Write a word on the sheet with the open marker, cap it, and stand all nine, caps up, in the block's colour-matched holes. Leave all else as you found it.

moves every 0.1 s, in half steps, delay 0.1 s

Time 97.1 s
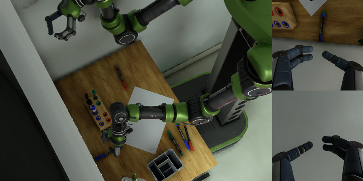C569 R426822424451526417578469445022t500480630i512519630m488519630e485885467 L465956358461591491542509410021t500520629i512481631m488481630e565917386

R504508501e500508500 L503508500e498508499
R504522501e500524500 L503524500e498524499
R503542500e503544500 L503542500e498540499
R503556500e504556501 L503556500e498550499
R501562498e504560501 L500560500e498552499
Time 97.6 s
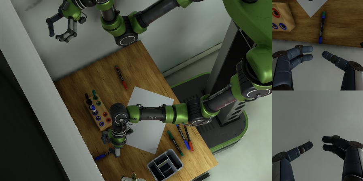C569 R426828424451526417578469445022t500480630i512519630m488519630e486892467 L465962358461591491542509410021t500520629i512481631m488481630e565923386

R503560500e504560501 L502560501e498554499
R503554500e501554498 L502554501e497552500
R504548501e498552499 L503550500e498552499
R504540501e494544498 L503540500e496552499
R503526500e492528497 L503526500e496538499
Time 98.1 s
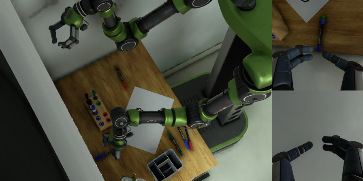C569 R426839424451526417578469445022t500480630i512519630m488519630e486902467 L465974358461591491542509410021t500520629i512481631m488481630e565932386

R503510500
hold
hold
hold
hold
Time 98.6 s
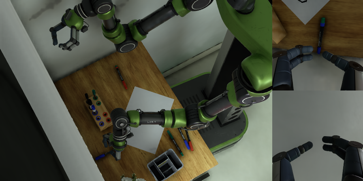C569 R426842424451526416578469445022t500480630i512519630m488519630e485905467 L465976358461591491542509410021t500520629i512481631m488481630e565937386

hold
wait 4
L500500497500500497500
L489512491506500477500
L475526486511500453500
L470534484514500443500
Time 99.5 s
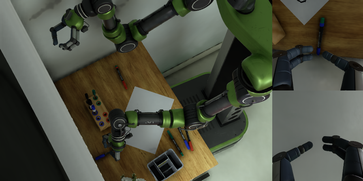C569 R426841424451526417578470445022t500480630i512519630m488519630e485905467 L464978357471596493543507410021t500520629i512481631m488481630e558934385

L474536485515500445500
L486536489511500460500
L495534494506498477500
L502530497501500488500
L503522500
